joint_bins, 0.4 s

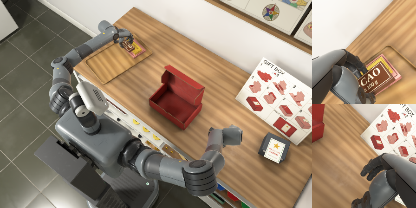R joints 2 134 -32 129 97 -20 32, 440 -442 989, -17 -1 -98, 98 -1 -17, 55, tips 17 11 124, 27 82 125, 6 83 124, -16 82 121. L joints 40 59 -36 73 72 -51 -4, 693 406 908, -1 0 -100, -96 28 0, 45, tips 17 -15 124, 26 -76 125, 6 -76 125, -15 -76 121. Torso joints 680. Base. Camera -131 -463 2245, 37 30 -88, 58 -81 -3

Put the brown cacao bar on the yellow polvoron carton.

129 129 127 129 128 129 129 145 128 128 128 128 128 128 128 128 128 128 128 128 155 95 119 71 129 134 103 80 128 128 128 128 128 128 128 128 128 128 128 128 128 128 128 128
